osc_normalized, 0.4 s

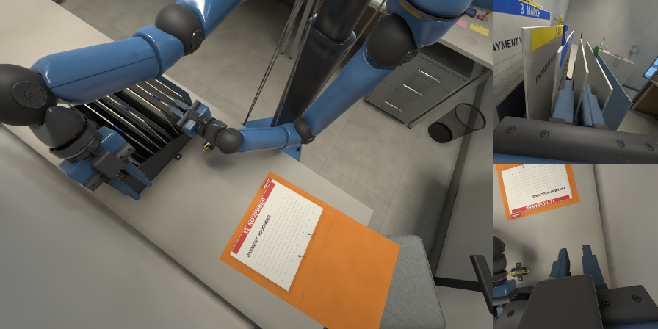R 710 52 310, -10 49 -87, 98 19 0, 22. L 495 -160 183, 17 -98 -6, -97 -18 18, 13. Base. Camera 681 260 760, -34 -19 -92, -69 71 11

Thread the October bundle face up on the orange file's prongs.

[0.000, 0.000, 0.000, 0.000, 0.000, 0.000, 0.53, -0.003, -0.001, -0.001, -0.012, -0.006, -0.001, 0.99, 0.000, 0.000, 0.000]
